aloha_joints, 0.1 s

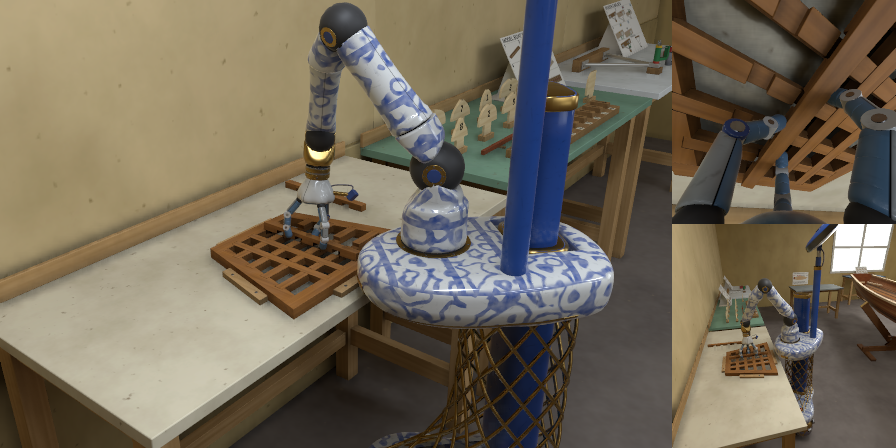R joints 23 31 -34 131 51 33 -141, 292 -247 41, 11 9 -99, 73 67 14, 68, tips 0 -5 143, 54 27 146, -54 27 148. Torso joints 592. Base. Camera 472 1311 791, -14 -90 -42, -99 16 -1
[0.398, 0.547, -0.590, 2.291, 0.882, 0.575, -2.459, 0.48, 0.000, -0.005, 0.143, 0.054, 0.027, 0.146, -0.054, 0.027, 0.148, 0.592, 0.000, 0.000, 0.000]

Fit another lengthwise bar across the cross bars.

[0.329, 0.553, -0.625, 2.293, 0.839, 0.547, -2.385, 0.46, 0.000, 0.007, 0.136, 0.057, 0.016, 0.145, -0.055, 0.016, 0.147, 0.592, 0.000, 0.000, 0.000]
